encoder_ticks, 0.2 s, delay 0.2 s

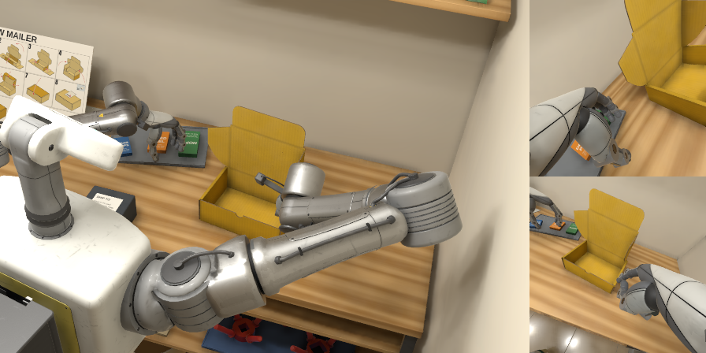R joints 100 72 -122 133 45 -36 104, 539 -183 997, -23 23 -95, 97 10 -21, 0, tips 27 85 102, 31 119 131, 5 44 70, -11 41 63. L joints 43 50 -46 97 53 -57 33, 717 235 916, -5 -13 -99, -94 33 0, 61, tips 12 -12 134, 25 -89 135, 7 -89 135, -11 -90 131. Torso joints 767. Base. Camera -460 -587 2111, 68 30 -67, 45 -89 6
3180,2871,655,3565,2565,1634,3226,0,27,85,102,31,119,131,5,44,70,-11,41,63,2540,2616,1526,3154,2655,1394,2418,61,12,-12,134,25,-89,135,7,-89,135,-11,-90,131,767,0,0,2048

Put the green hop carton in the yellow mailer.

3180,2871,655,3565,2566,1635,3226,0,27,85,103,31,119,131,6,43,70,-11,41,64,2593,2626,1504,3039,2862,1449,2073,67,12,-8,134,25,-94,135,7,-93,135,-11,-94,132,767,0,0,2048
